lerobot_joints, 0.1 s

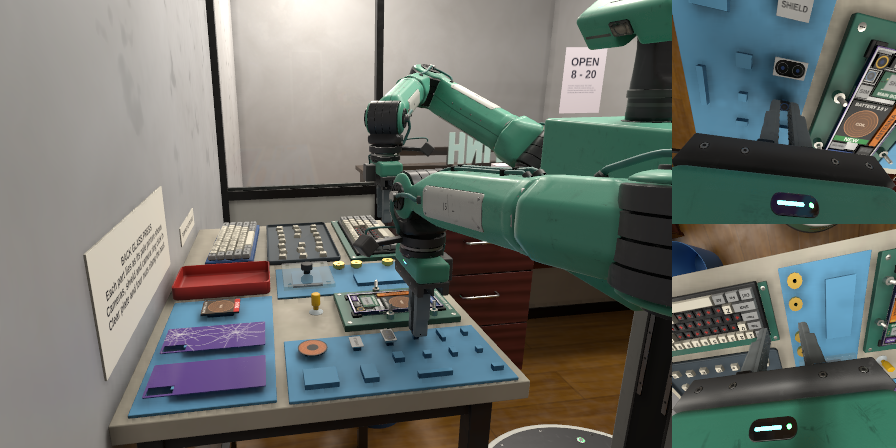R joints 132 51 -123 124 -68 78 -118, 459 -235 117, 0 0 -100, -2 100 0, 36. L joints 100 36 -99 117 95 -84 -97, 484 107 28, 0 0 -100, 3 -100 0, 11. Torso joints 464. Base. Camera 692 735 377, -12 -95 -27, -99 13 -1
{"right_j1.pos": 132.3, "right_j2.pos": 51.2, "right_j3.pos": -122.6, "right_j4.pos": 123.9, "right_j5.pos": -67.7, "right_j6.pos": 78.3, "right_j7.pos": -118.2, "right_grip.pos": 33, "left_j1.pos": 99.5, "left_j2.pos": 35.7, "left_j3.pos": -98.8, "left_j4.pos": 117.4, "left_j5.pos": 95.2, "left_j6.pos": -83.5, "left_j7.pos": -97.5, "left_grip.pos": 10, "t1.pos": 464.2, "forward.pos": 0.0, "left.pos": 0.0, "turn_left.pos": 0.0}

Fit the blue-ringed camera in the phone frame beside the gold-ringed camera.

{"right_j1.pos": 132.3, "right_j2.pos": 51.2, "right_j3.pos": -122.6, "right_j4.pos": 123.8, "right_j5.pos": -67.7, "right_j6.pos": 78.3, "right_j7.pos": -118.3, "right_grip.pos": 33, "left_j1.pos": 100.0, "left_j2.pos": 35.8, "left_j3.pos": -98.3, "left_j4.pos": 117.4, "left_j5.pos": 95.9, "left_j6.pos": -84.0, "left_j7.pos": -97.5, "left_grip.pos": 9, "t1.pos": 464.3, "forward.pos": 0.2, "left.pos": 0.0, "turn_left.pos": 0.0}
